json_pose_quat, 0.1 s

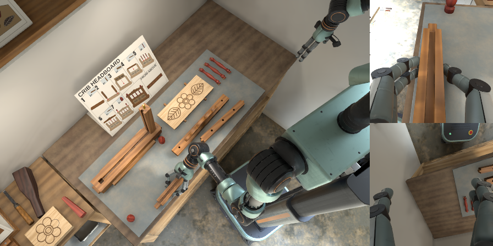R 381 -352 337, 0 0 -100, 0 100 0, 126, tips 0 -75 146, 12 74 147, -12 74 147. L 269 460 37, -21 76 -62, 97 26 0, 33, tips 0 25 146, 12 -25 147, -12 -25 147. Base. Camera 59 531 1415, 30 -20 -93, -56 -83 0
{"right": {"position": [0.381, -0.352, 0.337], "rotation": [0.001, 0.000, -1.000, -0.001], "gripper": 0.126, "thumb": [0.000, -0.075, 0.146], "index": [0.012, 0.074, 0.147], "middle": [-0.012, 0.074, 0.147]}, "left": {"position": [0.269, 0.460, 0.037], "rotation": [0.347, -0.548, -0.714, -0.264], "gripper": 0.033, "thumb": [0.000, 0.025, 0.146], "index": [0.012, -0.025, 0.147], "middle": [-0.012, -0.025, 0.147]}, "base": [0.000, 0.000, 0.000]}

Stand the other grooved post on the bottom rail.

{"right": {"position": [0.381, -0.351, 0.337], "rotation": [0.000, 0.000, -1.000, -0.001]}, "left": {"position": [0.269, 0.461, 0.037], "gripper": 0.015, "thumb": [0.000, -0.001, 0.135], "index": [0.012, -0.004, 0.139], "middle": [-0.012, -0.004, 0.139]}}
